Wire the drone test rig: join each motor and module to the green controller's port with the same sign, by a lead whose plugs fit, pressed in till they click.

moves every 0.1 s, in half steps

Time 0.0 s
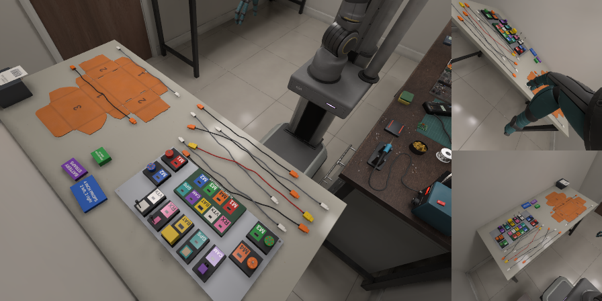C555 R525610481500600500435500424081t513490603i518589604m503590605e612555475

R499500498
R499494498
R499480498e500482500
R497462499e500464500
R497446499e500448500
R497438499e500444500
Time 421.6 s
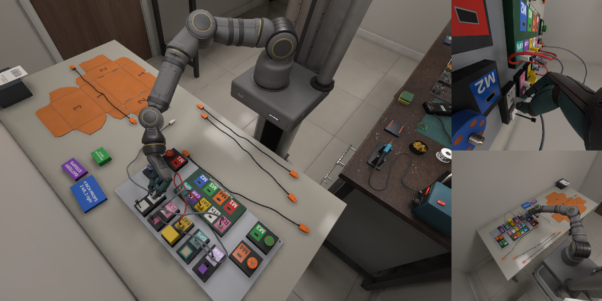C555 R455663322458568440579495438002t514528605i513549606m506538553e484597427

Rt503511497i502490497
Rt503513496i502488496
Rt503514496i503486495
R499504498t503515495i503484494
Rt503517494i503482493
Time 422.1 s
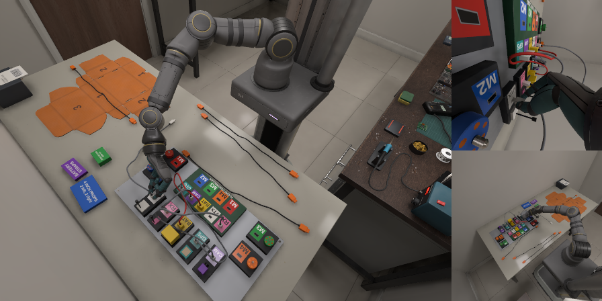C555 R455663322458568440578494438001t515530605i514550606m506538553e484597428

Rt503517493i502481492
hold
hold
Ri498480491
hold
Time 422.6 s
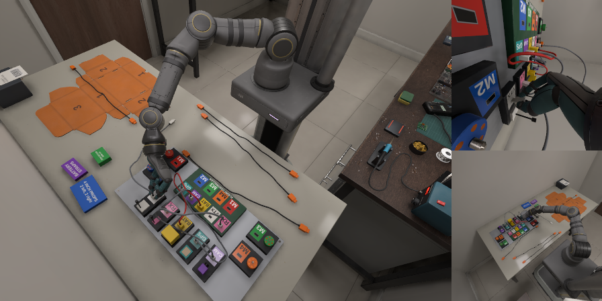C555 R455663321458568440578494438001t514530604i518549606m506538553e484598428

Rt506516494
Ri502482492
hold
hold
hold
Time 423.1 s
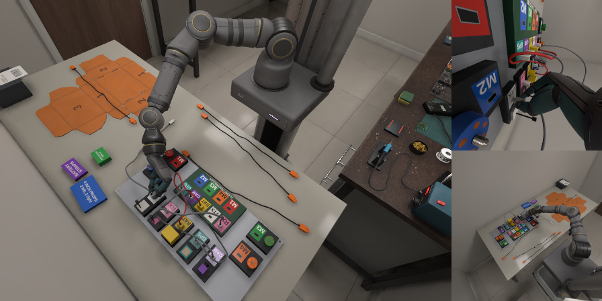C555 R455663322458568440578494438001t516529604i516549606m506538553e484597428

hold
R498508501498506494500
R496510502495512489500t504524490i502477489
R494512502492514486500t504525489i502475488
R494514502492510486500
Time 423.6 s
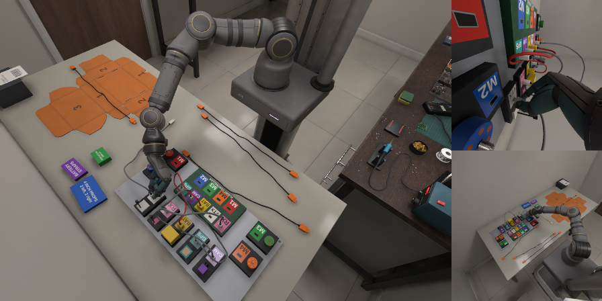C555 R454664322458569441574489434001t516530604i514549606m506538553e484599429

R494512502493504490500i505476488
R494512502494502492500
hold
R497512499499500498500
R499512498503500503500
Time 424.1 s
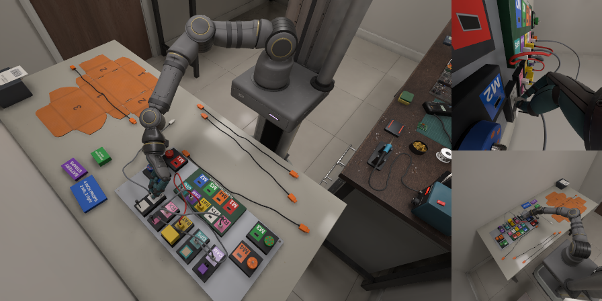C555 R454664322460568439572482433000t515531604i513550606m506538553e484602431

R500512496507500506500
R500512496
hold
R497512499499500498500
R496512502498500494500
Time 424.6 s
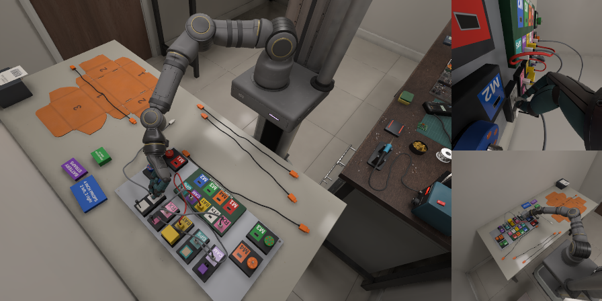C555 R454664322458568440573486433000t516531604i513550606m506538553e484601430

hold
hold
R497514499503500501500
R499512498503500503500
hold
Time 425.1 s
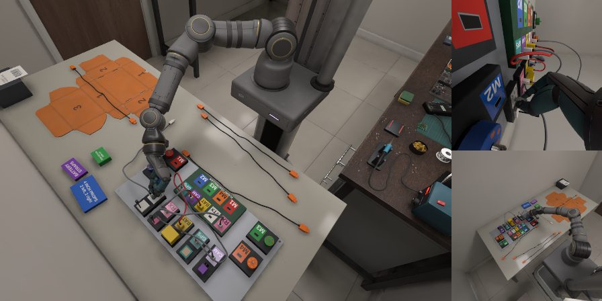C555 R454664322459568439573484433000t515531604i513550606m506538553e484602430

R499512498
hold
hold
R499512498505498502500t506525488i506472485
R498512496506494504500t506526487i507471484
R498512496507492506500
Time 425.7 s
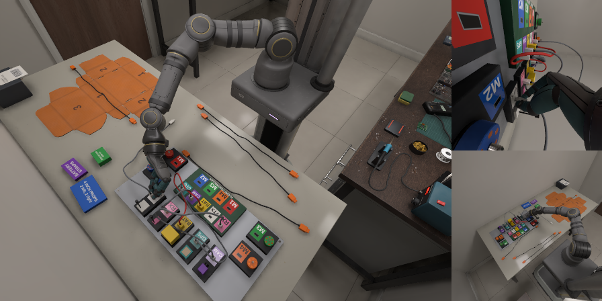C555 R454664322459568440574487434000t516531604i513549606m506538553e484601430

R498512496507490506500i506472485
R498512496507490506500
R500514496507490506500
R501514497507490506500
R501514497507490506500
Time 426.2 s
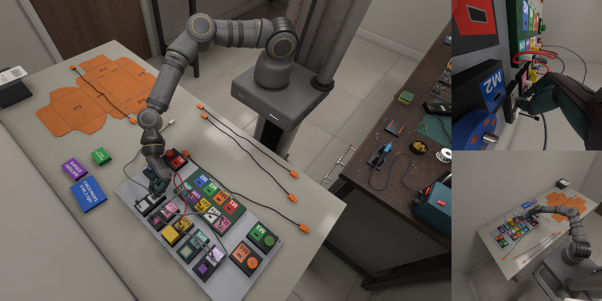C555 R454665322460569440579493439000t518531604i513549605m506538553e484599427

R500512496507490506500
R500512496507492506500
Rt502526487i506472485
hold
R498512496502498499500
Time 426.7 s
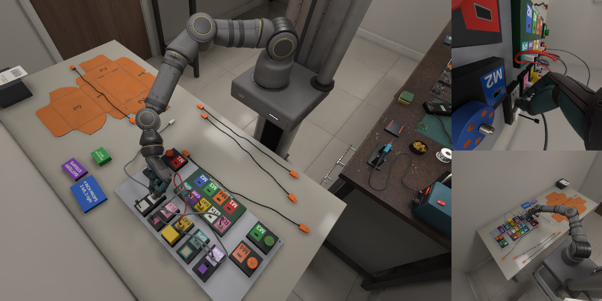C555 R455665322460569440582498443000t519530604i513549605m506538553e485598425

hold
hold
hold
R499508498t500524489i506474487
R499506498t499521491i505477489
R500502500t499519492i504479490
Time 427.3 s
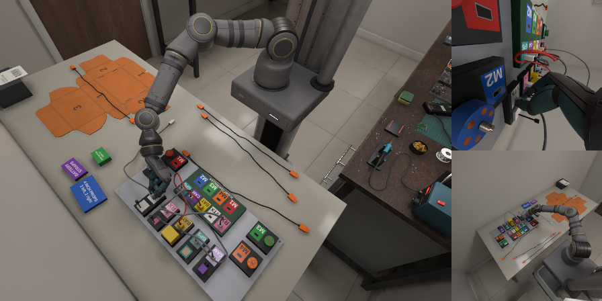C555 R454665322460569440582498443000t519530604i513549605m506538553e485598425

R498500501t499517493i504480491
R498496501t499516494i504481492
R498492501t498515494i503482492
R500490500t498515495i503483493
R500490500t497510497i501487495
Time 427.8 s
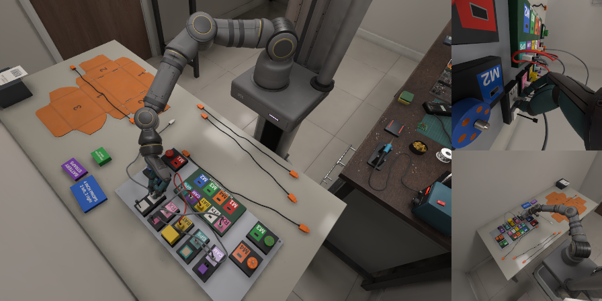C555 R454664322461570440582498443002t517529604i518549606m506538553e485597425

Rt498509498i497488496
Rt499507498i501492498
Ri501493498m500500501
hold
hold
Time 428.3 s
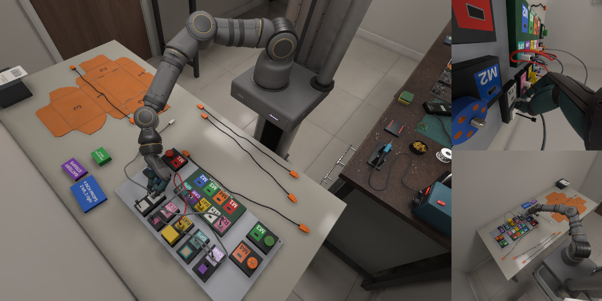C555 R454663322461570440582498443002t517528605i513549606m506538553e485596425

hold
R502500499502500504500t498509497i501491497
R504502498501500506500
R506504498
R504506500502500504500
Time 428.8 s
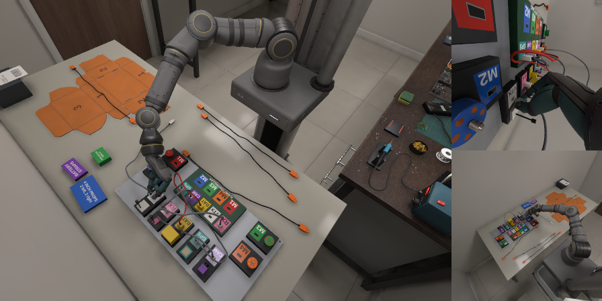C555 R455663321459569440582500443002t516528605i513549606m506538553e485596425

R502506499501500502500
R500506500500500500500
R500508500497502497500
R498508501496504495500
R498508501
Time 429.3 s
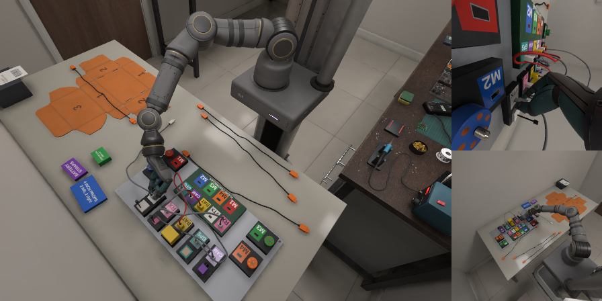C555 R455665322459569440582499442002t515528605i513549606m506538553e485597426

Rt501510497i502489496m500500499
Rt501512496i502487495
Rt502514495i503486494
Rt502516495i503484494
Rt502517494i503483493
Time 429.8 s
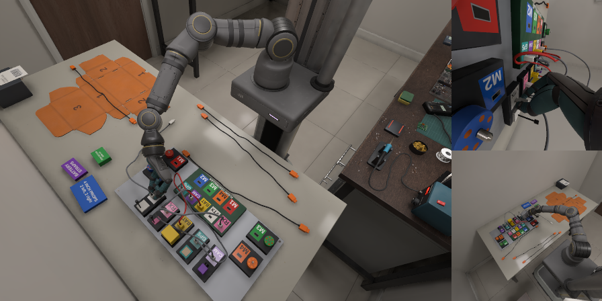C555 R455665322459568440581498442002t515529604i514549606m506538552e484598426

Rt502518493i503482492
hold
hold
hold
R497506499498506494500t502524490i505476488
R496510500494510487500t502525489i505474487
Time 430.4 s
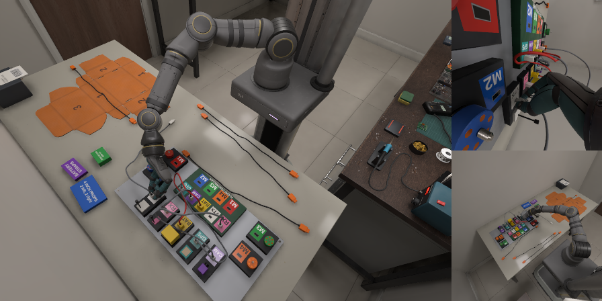C555 R455665322459569440581498441001t515529604i513549605m506538552e484598426

R494514502491512484500
R493514503488510483500t503526488
R493514503490506487500
hold
R496512500499500498500
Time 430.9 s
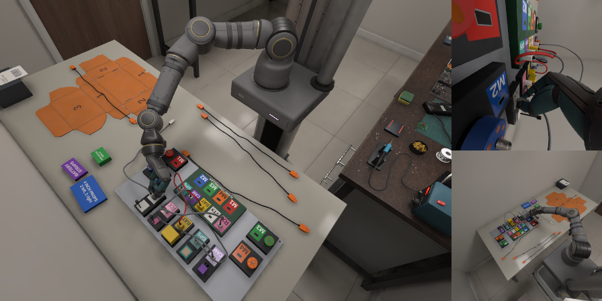C555 R454666322462568438576485437000t515531604i513550606m506538552e484603429

R498510496504500505500
R500510496511500510500
R501510493514500513500
R502510495512500512500
R500512496
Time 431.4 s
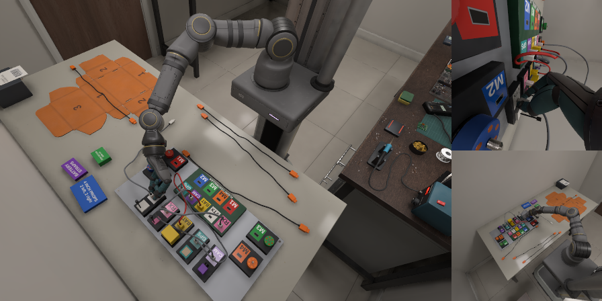C555 R454666322458569441577494437000t514530604i513549606m506538552e484599427

R497512499499500498500
R496512500493500490500
R494512501489500485500t505524489i506473486e498528505
R494512501490500487500e499528507
Re499516498
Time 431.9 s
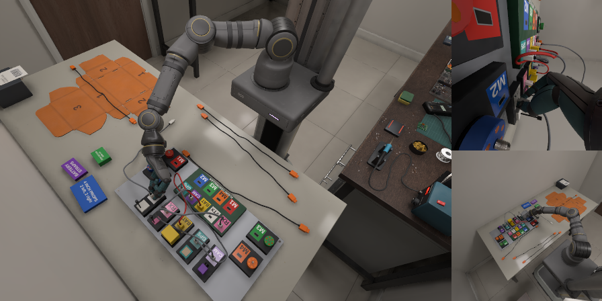C555 R454666322461568438577487437000t514530604i513549606m506538552e484602428

R497512499500500500500
R498510496507500506500
R500510496508500509500
hold
hold
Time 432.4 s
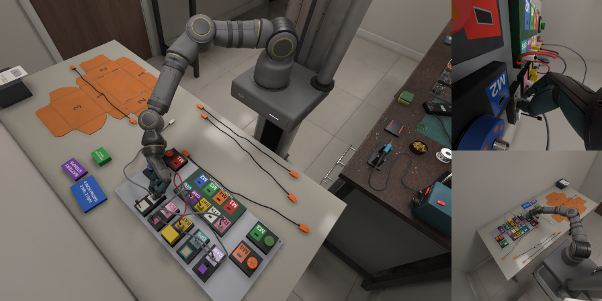C555 R454666322459568439577490437001t515530604i513549606m506538552e484600428

hold
R499508498502500499500
hold
R500506496
R500504496t504519493i504479491
Rt501507498i501493498
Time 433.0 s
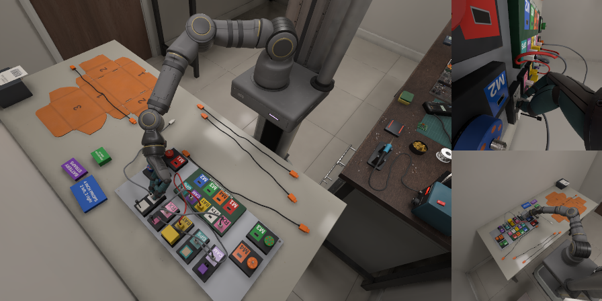C555 R454666322459569440577491437001t515530604i513549606m506538552e484600427

Rt499500500i500501500
Rt500499500i500502500
Rt500499500i500502500
Rt501498500i500502500
Rt501495500i500505500m500500501
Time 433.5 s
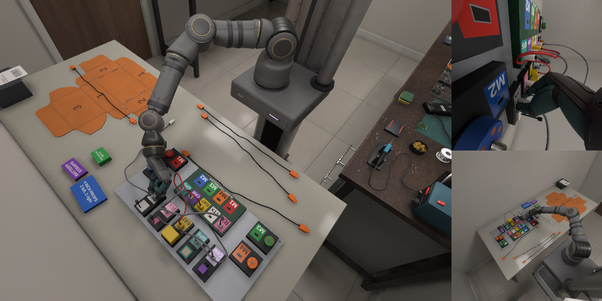C555 R454666322459569440577491437005t514528604i513552606m506538552e484600427

Rt500494500m500500502
Rt500494500i500502500m500500505
Rt500494500m500500505
R500500500m500500504
R500492500m500501503
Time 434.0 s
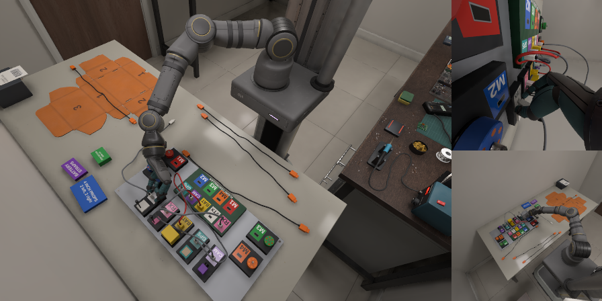C555 R455666321459569440577491437012t512522604i513556606m506537558e484600427

R500484500m500500502
R498474501503496497500t500500501
R498470501503492492500t500502500m500500502
R497474499504488489500t500503500
R496480500503488488500
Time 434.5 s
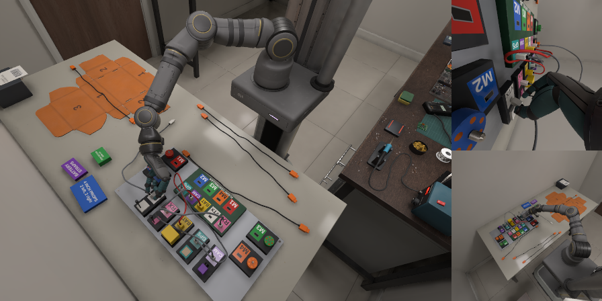C555 R454662321464571440579489439013t513521604i513556606m506538561e485597426

R498488501503490492500m500499501
R498494501502494495500
hold
Rm500500501
hold
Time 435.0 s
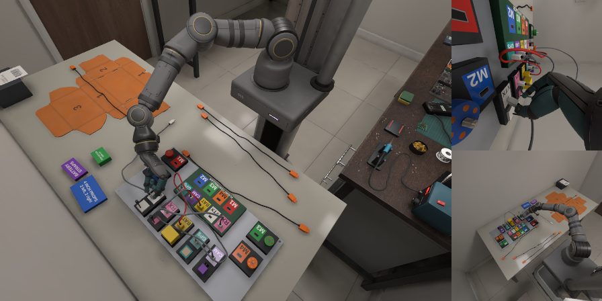C555 R454661321469573439581487443011t513523604i513555606m506537562e485597424

hold
Rt499504500i500494500
R496500502
Rt500504500i501493499
R494500502t500504500i501493499
R494500502t500504500i500494500
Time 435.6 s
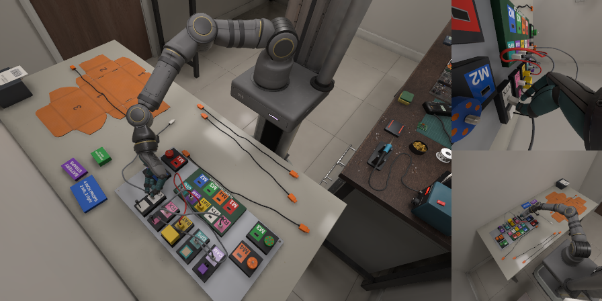C555 R454661322469573439581487443002t513527605i514547605m506537563e485597424

R495500504t500504500i500496500
R495500504t500505500i500498500
R494500502t500505500i500500499
Rt500506500
R498502501t500507499
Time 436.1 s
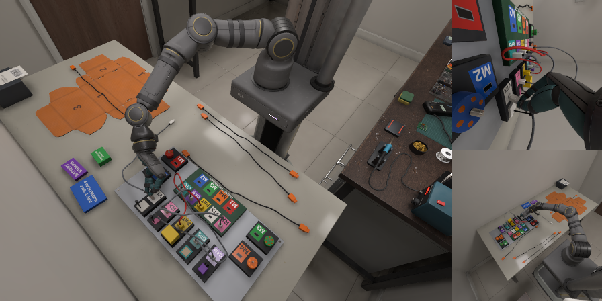C555 R453661322469573439581487443000t513533605i514546605m506537563e485597424

R500504500t500507500
R500506500t500506500
R500510500t500506499i500499500
R500512500499498498500t502511496i502489497m500500499
R500514500t503518493i504480493m500500497
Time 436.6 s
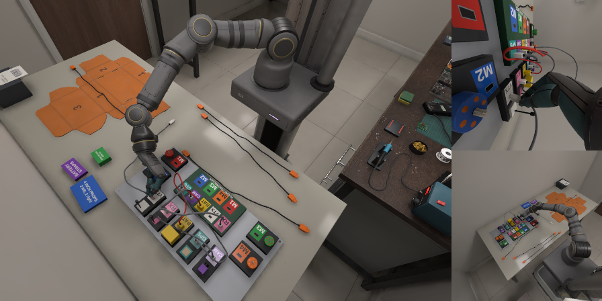C555 R453661322470573439581486443000t511538605i513548606m506537562e485598423

R500516500498496496500t504524489i505474488
R501516497m500500497
R503518497499498498500m500500497
R505518496
R506520498500498500500m500500497
